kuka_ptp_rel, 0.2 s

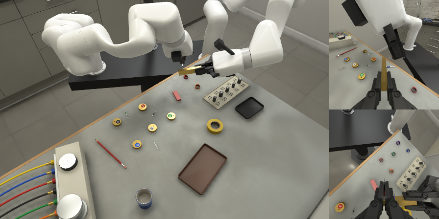R joints 168 -75 -69 84 -50 98 -86, 404 90 193, -38 29 -88, 22 95 22, 3. L joints 89 -47 -83 132 27 59 -105, 447 163 167, -16 -93 -34, -98 17 0, 11. Camera 1107 -63 757, -63 8 -77, 12 99 0

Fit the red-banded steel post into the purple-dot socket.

R: PTP_REL {A1 0.71, A2 -1.00, A3 -0.32, A4 -0.48, A5 -0.53, A6 -0.36, A7 -2.80}
R: GRIP(0.4)
L: PTP_REL {A1 -0.05, A2 -0.01, A3 0.02, A4 0.02, A5 -0.01, A6 0.01, A7 -0.01}
L: GRIP(0.0)
